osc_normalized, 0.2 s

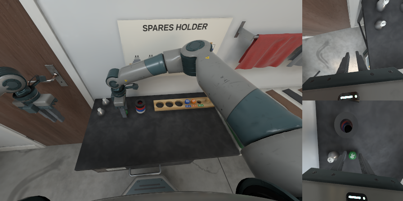R 546 129 833, 0 0 -100, -100 -1 0, 50. L 467 446 913, 1 -1 -100, -4 -100 1, 26. Base. Head -4 50. Camera 132 -2 1424, 64 -5 -77, -7 -100 0

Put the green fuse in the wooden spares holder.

[0.000, 0.001, 0.000, -0.016, 0.003, 0.000, 0.28, 0.000, 0.000, 0.000, 0.000, 0.000, 0.000, 0.60, 0.000, 0.000, 0.000, 0.000, 0.000]
